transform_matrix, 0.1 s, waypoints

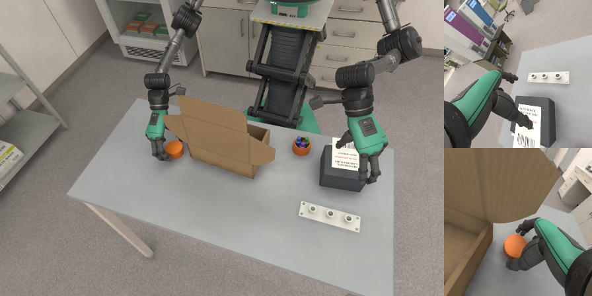R 662 -175 25, 1 34 -94, 100 -4 0, 71, tips 15 4 125, 24 90 125, 6 90 125, -10 40 66, -22 39 59. L 583 350 127, -1 1 -100, -73 -69 0, 96, tips 15 12 123, 23 -106 124, 6 -106 125, -10 -40 66, -22 -39 60. Base. Camera 1054 270 747, -50 -33 -80, -43 90 -9
right matrix: 0.042 0.999 0.012 0.662 0.940 -0.043 0.339 -0.175 0.339 -0.003 -0.941 0.025; gripper: 0.071; thumb: 0.015 0.004 0.125; index: 0.024 0.090 0.125; middle: 0.006 0.090 0.125; ring: -0.010 0.040 0.066; little: -0.022 0.039 0.059
left matrix: 0.688 -0.726 -0.006 0.583 -0.726 -0.688 0.005 0.350 -0.008 0.001 -1.000 0.127; gripper: 0.096; thumb: 0.015 0.012 0.123; index: 0.023 -0.106 0.124; middle: 0.006 -0.106 0.125; ring: -0.010 -0.040 0.066; little: -0.022 -0.039 0.060
base: 0.000 0.000 0.000

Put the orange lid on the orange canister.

right matrix: 0.041 0.999 0.013 0.662 0.941 -0.043 0.335 -0.175 0.336 -0.001 -0.942 0.025; gripper: 0.062; thumb: 0.015 0.008 0.125; index: 0.024 0.084 0.125; middle: 0.006 0.084 0.125; little: -0.021 0.039 0.059
left matrix: 0.686 -0.727 -0.006 0.583 -0.727 -0.686 0.003 0.350 -0.007 0.002 -1.000 0.127; middle: 0.006 -0.107 0.125
